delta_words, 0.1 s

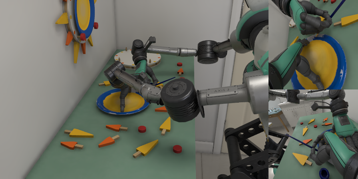R 77 544 1065, 61 69 -39, -51 -4 -86, 0, tips 18 38 106, 19 53 108, 7 45 62, -10 43 56, -22 42 51. L -52 601 1037, 0 100 1, -14 1 -99, 96, tips 15 36 106, 21 -130 107, 4 -130 109, -13 -131 105, -31 -125 83. Base. Camera 603, -1 46 89, 100 3 0

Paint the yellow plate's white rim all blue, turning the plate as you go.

R left 2 up 5 away 18 tipaway 1 ccw 4t502520489i507476472r500500500l500500500 L left 1 down 5 tipaway 0t501501500i500500500m499497500r500500500l500500500 B500500500
